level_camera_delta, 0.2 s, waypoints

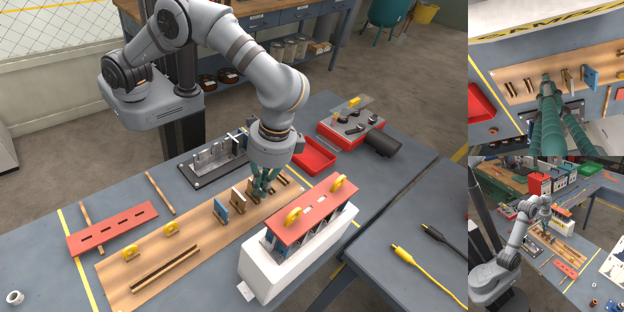R 101 541 418, 0 100 0, -38 0 -92, 8. Base. Camera 595, 4 71 71, 100 -6 0

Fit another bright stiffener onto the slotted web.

R499483500500500500492 B500500500
